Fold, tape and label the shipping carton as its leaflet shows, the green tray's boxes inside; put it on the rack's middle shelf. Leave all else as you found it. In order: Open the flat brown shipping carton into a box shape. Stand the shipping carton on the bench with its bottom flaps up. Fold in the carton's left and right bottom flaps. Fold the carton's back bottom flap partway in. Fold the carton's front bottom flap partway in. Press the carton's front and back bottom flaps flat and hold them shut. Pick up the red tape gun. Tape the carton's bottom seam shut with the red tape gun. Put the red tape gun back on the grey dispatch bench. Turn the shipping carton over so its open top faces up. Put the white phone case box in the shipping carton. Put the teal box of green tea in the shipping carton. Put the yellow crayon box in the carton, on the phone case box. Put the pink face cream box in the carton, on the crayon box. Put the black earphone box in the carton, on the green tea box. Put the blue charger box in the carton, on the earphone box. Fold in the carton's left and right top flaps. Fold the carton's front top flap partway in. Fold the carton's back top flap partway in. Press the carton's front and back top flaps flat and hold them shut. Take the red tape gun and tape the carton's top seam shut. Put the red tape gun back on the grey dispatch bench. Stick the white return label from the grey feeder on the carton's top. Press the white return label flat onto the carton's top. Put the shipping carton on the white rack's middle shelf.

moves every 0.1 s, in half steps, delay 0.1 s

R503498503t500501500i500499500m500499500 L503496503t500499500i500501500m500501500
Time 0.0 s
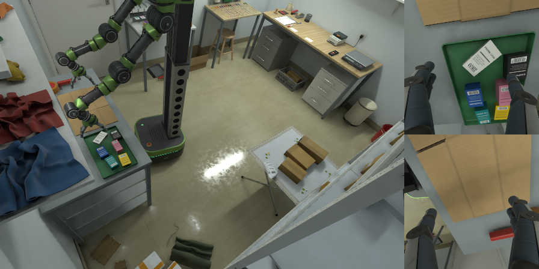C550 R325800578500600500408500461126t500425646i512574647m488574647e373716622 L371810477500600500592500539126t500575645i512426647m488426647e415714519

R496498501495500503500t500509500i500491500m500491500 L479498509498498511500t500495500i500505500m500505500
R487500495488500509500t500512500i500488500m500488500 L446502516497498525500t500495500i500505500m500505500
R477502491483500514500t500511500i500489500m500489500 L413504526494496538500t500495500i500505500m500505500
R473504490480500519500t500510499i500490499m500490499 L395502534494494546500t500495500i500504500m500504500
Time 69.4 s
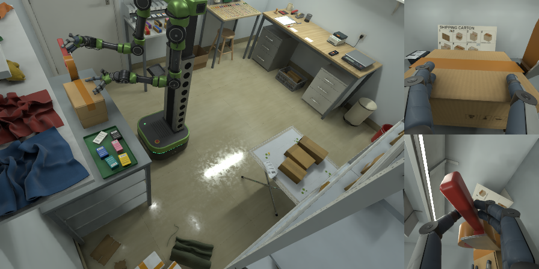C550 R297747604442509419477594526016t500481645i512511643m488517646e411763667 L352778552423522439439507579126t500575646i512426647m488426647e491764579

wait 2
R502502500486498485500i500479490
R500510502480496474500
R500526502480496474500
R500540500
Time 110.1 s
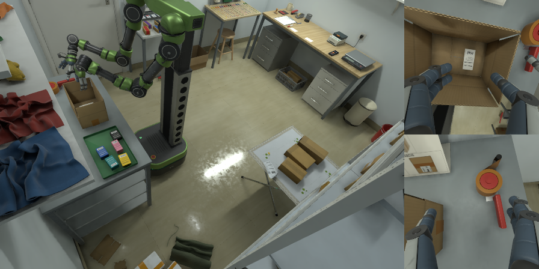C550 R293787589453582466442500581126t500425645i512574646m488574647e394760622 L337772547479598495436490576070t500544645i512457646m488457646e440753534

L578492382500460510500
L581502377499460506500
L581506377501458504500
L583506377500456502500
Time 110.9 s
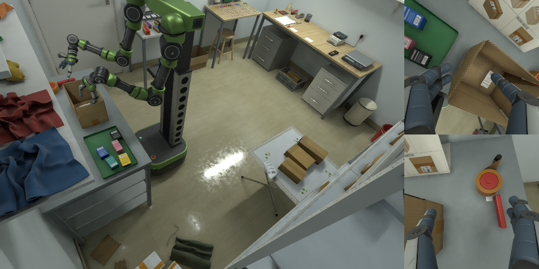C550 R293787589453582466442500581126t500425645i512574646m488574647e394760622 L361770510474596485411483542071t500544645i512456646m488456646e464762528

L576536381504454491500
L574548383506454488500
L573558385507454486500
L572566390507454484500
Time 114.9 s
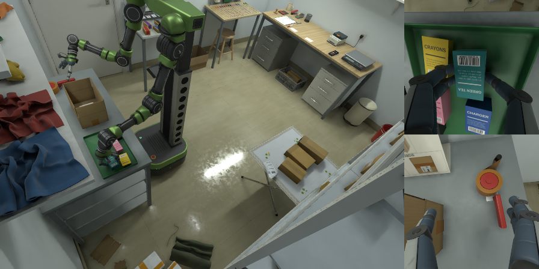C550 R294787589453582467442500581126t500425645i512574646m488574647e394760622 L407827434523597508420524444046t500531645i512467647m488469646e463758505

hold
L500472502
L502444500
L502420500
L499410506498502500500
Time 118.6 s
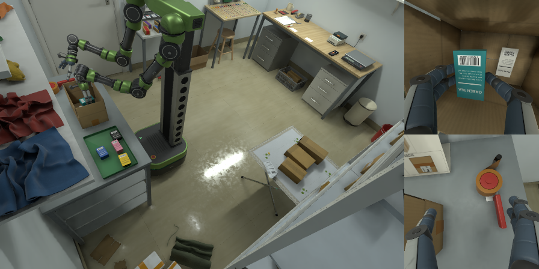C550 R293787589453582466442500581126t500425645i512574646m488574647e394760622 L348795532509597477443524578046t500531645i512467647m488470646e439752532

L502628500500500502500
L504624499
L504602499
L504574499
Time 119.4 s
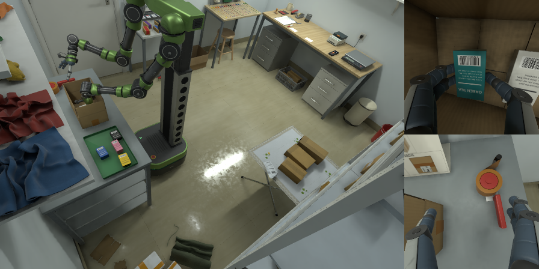C550 R293787589453582466442500581126t500425645i512574646m488574647e394760622 L348825532509597477443524578046t500531645i512467647m488470646e439752532

L504498499
hold
Lt500487497i500512497m500508498
Lt500496499i500504499m500503499
Lt500501500i500499500m500499500
L502498500t500502500i500498500m500498500
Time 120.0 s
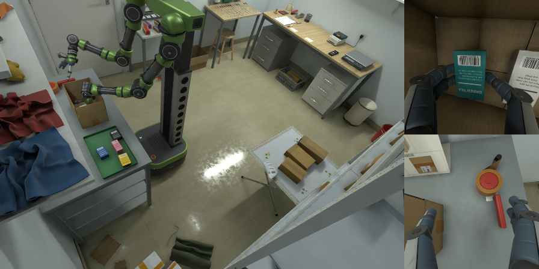C550 R293787589453582466442500581126t500425645i512574646m488574647e394760622 L348825532508597477443524578047t500532645i512467647m488469646e439752532

Lt500503500i500497500m500497500
Lt500504500i500496500m500496500
Lt500506500i500496500m500494500
hold
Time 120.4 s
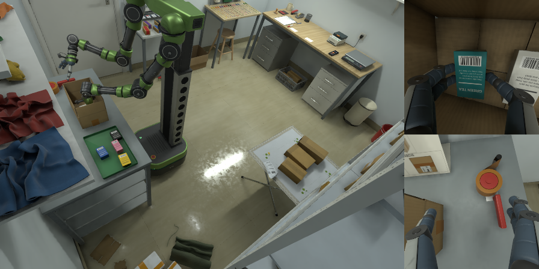C550 R293787589453582466442500581126t500425645i512574646m488574647e394760622 L348825532508597477443524578053t500535645i512464647m488466646e439752532

hold
Lt500501501
L502492500
L502460500
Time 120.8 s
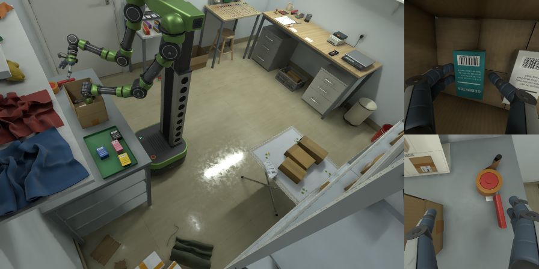C550 R293787589453582466442500581126t500425645i512574646m488574647e394760622 L348825532508597477443524578061t500540645i512461647m488462646e439752532

L504422499m500499501
L504392499
L504376499
L504372499
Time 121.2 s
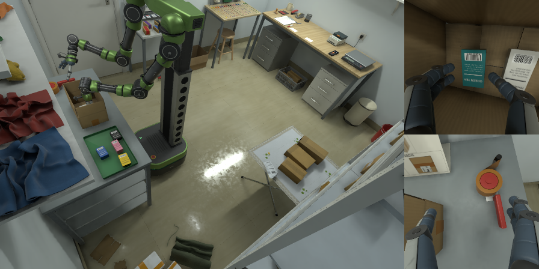C550 R293787589453582466442500581126t500425645i512574646m488574647e394760622 L348814532508597477443524579062t500540646i512461647m488461647e441753532

L504370499
L502370500
L502372500500500502500t500504500i500496500m500496500
L504378499501496514500t500506500i500494500m500494500
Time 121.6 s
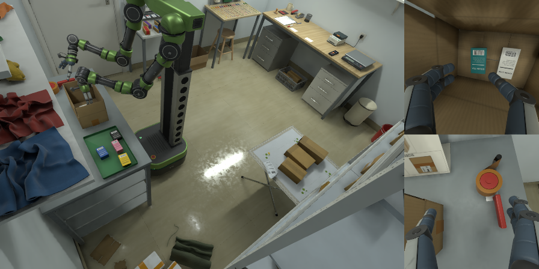C550 R293787589453582466442500581126t500425645i512574646m488574647e394760622 L348794532508597477443523579062t500540646i512461647m488461647e440753532

L510388498500492529500
L516396490501488541500
L526404480502484545500
L545426453503476542500
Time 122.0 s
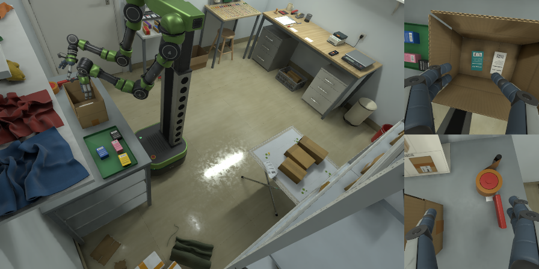C550 R293787589453582466442500581126t500425645i512574646m488574647e394760622 L349776532494597477437514576073t500545646i512456647m488455647e442754532

L563452426506470536500
L581478404506464527500
L590496392507460521500
L595510386505456515500
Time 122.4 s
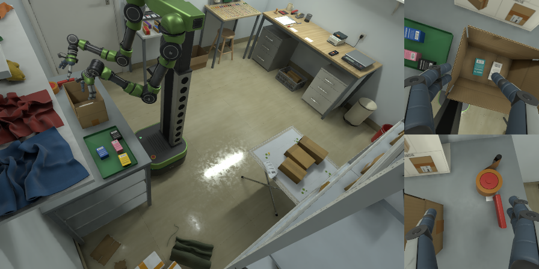C550 R293787589453582466442500581126t500425645i512574646m488574647e394760622 L358769521479595478424498565073t500546646i512456647m488455647e455759529

L597520386505454513500
L596530388506454509500
L596540390507454505500
L593552393508454500500
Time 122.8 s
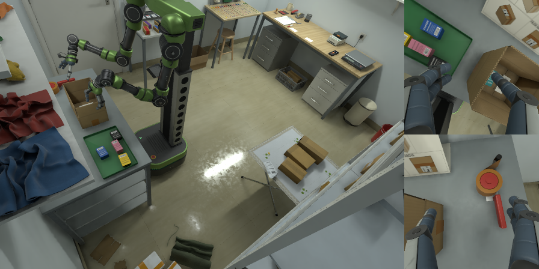C550 R293787589453582466442500581126t500425645i512574646m488574647e394760622 L372772503478595477411491545073t500546646i512455647m488455647e471763528

L591562396510452498500
L588570398509452496500
L587576403511452493500
L585580405511454493500
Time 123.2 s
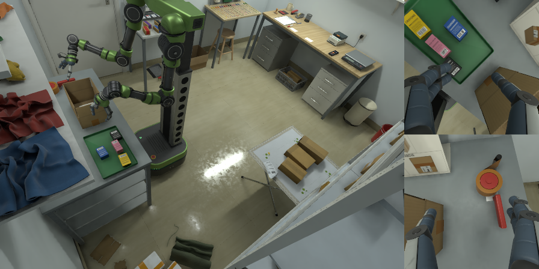C550 R293787589453582466442500581126t500425645i512574646m488574647e394760622 L386782486485596478403489521073t500546646i512455647m488455647e481764530

L585582405511454493500
L585582405511452493500
L583582405511452495500
L585582405511452495500
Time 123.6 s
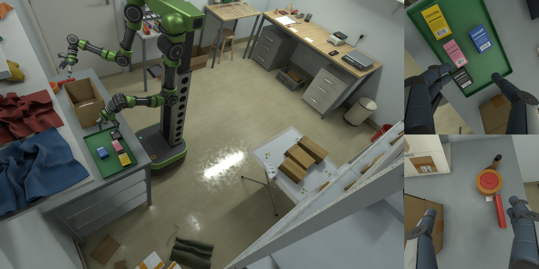C550 R293787589453582466442500581126t500425645i512574646m488574647e393760622 L399795471493598482400492495073t500546646i512455647m488455647e486764533

L585582405511452495500
L585580405511452495500
L585580403511452495500
L585580403512452497500
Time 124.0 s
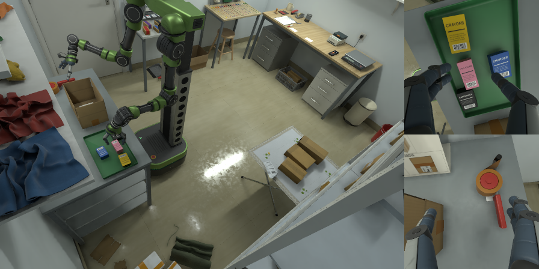C550 R293787589453582466442500581126t500425645i512574646m488574647e393760622 L412807457500599488405496469073t500546646i512455647m488455647e486764533

L580576408512456497500
L561556433508468498500
hold
L515512486
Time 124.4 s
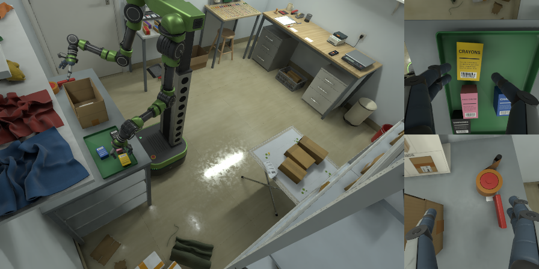C550 R293787588453582467442500581126t500425645i512574646m488574647e393760622 L423819443503600495414500449073t500546646i512455647m488455647e483764529

hold
L502500500
hold
L502504500
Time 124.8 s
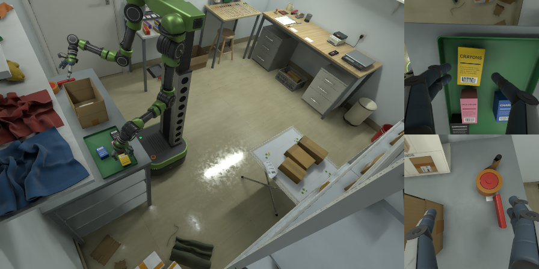C550 R294787589453582466442500581126t500425645i512574646m488574647e394760622 L424820443503600494415500447073t500546646i512455647m488455647e483764528

L500524500
L500546500500498500500
L500556500
L500550500
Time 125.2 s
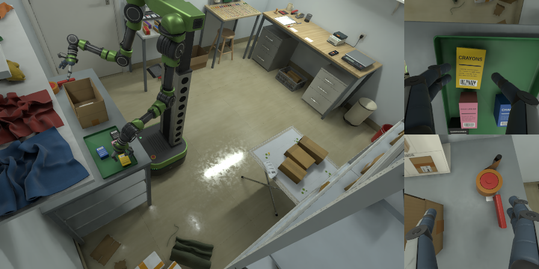C550 R294787589453582467442500581126t500425645i512574646m488574647e394760622 L424824442503600494415500447073t500546646i512455647m488455647e483764528

L500532500
hold
hold
Lt500496500i500504500m500504500
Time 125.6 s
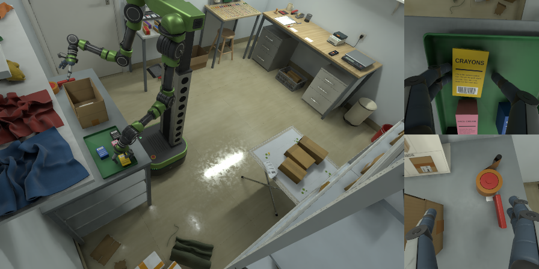C550 R293787589453582467442500581126t500425645i512574646m488574647e394760622 L424829442503600494415500447073t500546646i512455647m488455647e482764528

Lt500489500i500512500m500512500
Lt500489500i500512500
Lt500498500i500501500m500502500
Lt500494499i500504500m500504500
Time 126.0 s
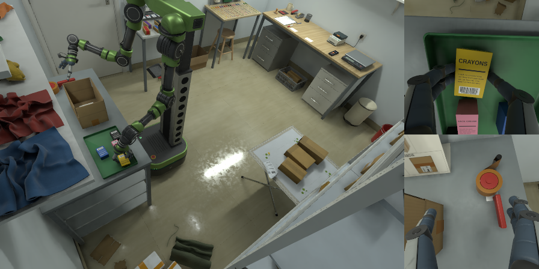C550 R294787589453582466442500581126t500425645i512574646m488574647e394760622 L424829442504600495415500447055t500536646i512465647m488463647e482764528

Lt500488497i500509498m500509498
Lt500481495i500516497m500515497
hold
Lt500483496i500516497m500515498
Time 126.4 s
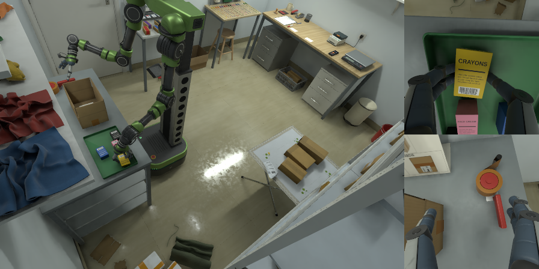C550 R293787589453582467442500581126t500425645i512574646m488574647e394760622 L424829442504600495415500447051t500533645i512466646m488465646e482764528

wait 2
L502462500
L499426504498502500500
L477404528495512503500
L455404557491524506500
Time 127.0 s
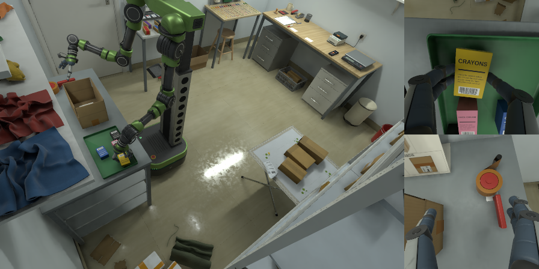C550 R293787589453582467442500581126t500425645i512574646m488574647e394760622 L424825442503600494415500447050t500533645i512466646m488465647e482764528

L436410580488534509500
L428414590488538509500
L426416592488540511500
L424416593488540511500
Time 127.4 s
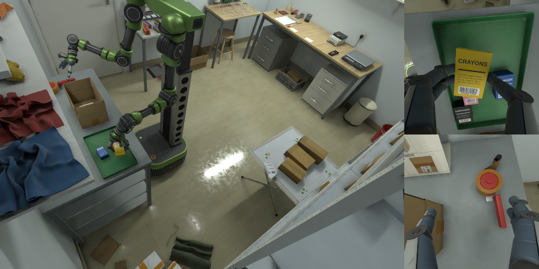C550 R294787589453582467442500581126t500425645i512574646m488574647e394760622 L415811452499599488408494460050t500533645i512466646m488465647e486764533

L426416592489540513500
L424416591489542513500
L424416593489542513500
L424416593489542513500
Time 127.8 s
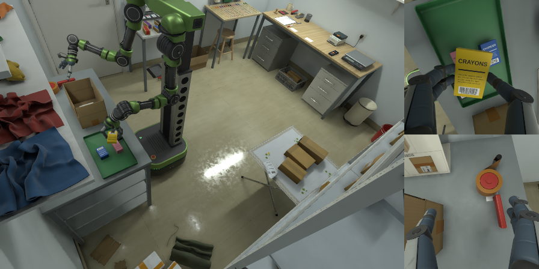C550 R293787589453582467442500581126t500425645i512574646m488574647e394760622 L403798466490598482403487481050t500533645i512466646m488465647e489764536

L426416592489540513500
L426416590491540514500
L426418592491540514500
L424420593491542514500
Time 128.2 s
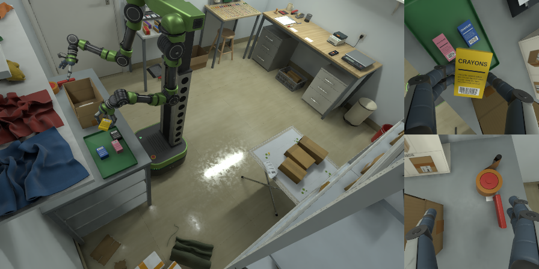C550 R293787589453582467442500581126t500425645i512574646m488574647e394760622 L391785480479596479402480504050t500533645i512466646m488465647e489764534

L421428598492542512500
L420436600492542510500
L416446603494542508500
L415456607495542505500
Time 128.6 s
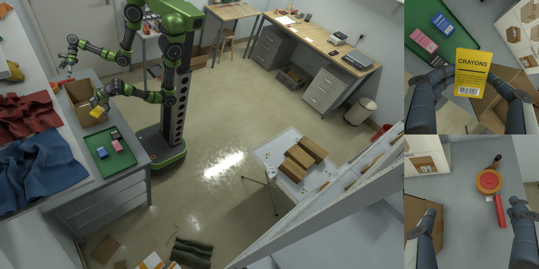C550 R293787589453582467442500581126t500425645i512574646m488574647e394760622 L378773495469593480407475527050t500533645i512466646m488465647e483764531

L414468609497542503500
L415480613498540498500
L413488614499540496500
L413492614499540494500
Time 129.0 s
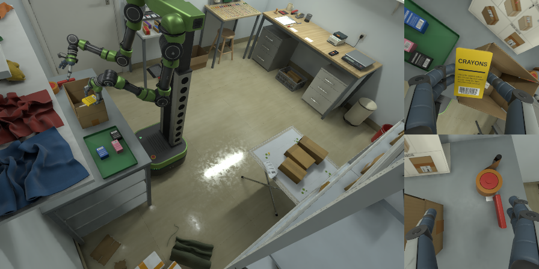C550 R293787589453582467442500581126t500425645i512574646m488574647e394760622 L364767512464592485416474547050t500533645i512466646m488465647e473763529

L413492614498538492500
L413492616498538490500
L413494616499536488500
L414500611499534486500
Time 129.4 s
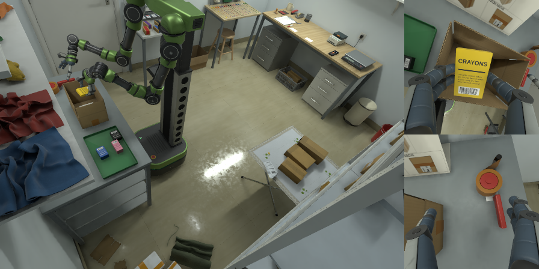C550 R293787589453582467442500581126t500425645i512574646m488574647e394760622 L350767530465593491426479564050t500533645i512466646m488465647e458760530

L426524599499532478500
L440552579499528469500
L462584550500522461500
L479606525499516459500
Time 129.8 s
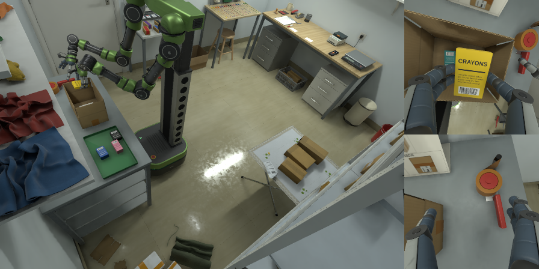C550 R293787589453582467442500581126t500425645i512574646m488574647e394760622 L338770547475597495437487577050t500533645i512466646m488465647e442754533

L494624510499510467500
L500636502
L502644500
L504648499
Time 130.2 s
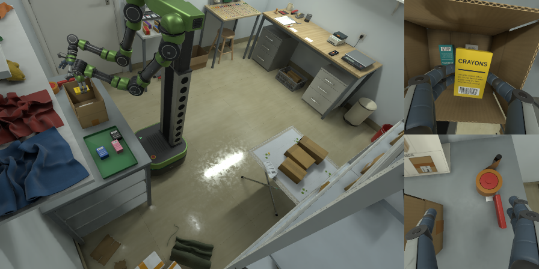C550 R293787589453582467442500581126t500425645i512574646m488574647e394760622 L335788550494600496441500581050t500533645i512466646m488465647e434749534

L504648499
L504644499
L504618499
L504584499
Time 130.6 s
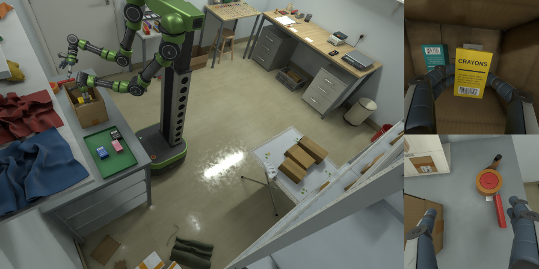C550 R294787589453582466442500581126t500425645i512574646m488574647e394760622 L335811550495600496442500581050t500533645i512466646m488465647e435750534

L503546497
hold
hold
L502500500
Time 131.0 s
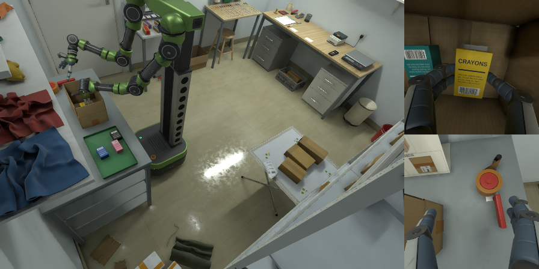C550 R293787589453582466442500581126t500425645i512574646m488574647e394760622 L335822550495600496441500581050t500533645i512466646m488465647e434749534

hold
hold
Lt500488498i500512498m500511498
Lt500496500i500504500m500504500
Lt500501500i500499500m500499500
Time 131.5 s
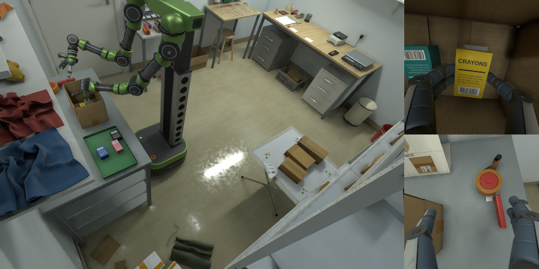C550 R293787589453582466442500581126t500425645i512574646m488574647e394760622 L335823550494600496441500581051t500533645i512466646m488465647e434749534

Lt500502500i500498500m500498500
Lt500503500i500497500m500497500
Lt500503500i500496500m500496500
Lt500507500i500494500m500494500
